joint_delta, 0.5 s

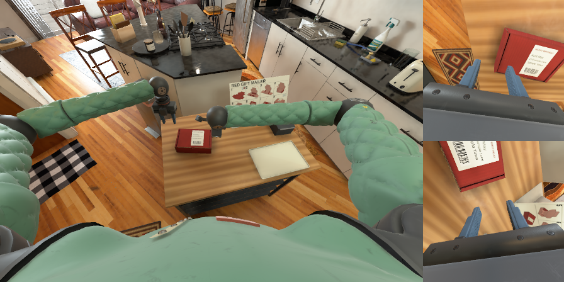R joints 68 38 -92 127 41 -90 4, 622 -50 185, 42 -3 -91, 90 -6 42, 50. L joints 67 49 -80 110 77 -90 56, 699 212 187, -9 1 -100, -8 -100 0, 50. Torso joints 829. Base. Head -3 54. Camera 137 -2 777, 57 -3 -82, -5 -100 0

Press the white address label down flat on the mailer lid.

done
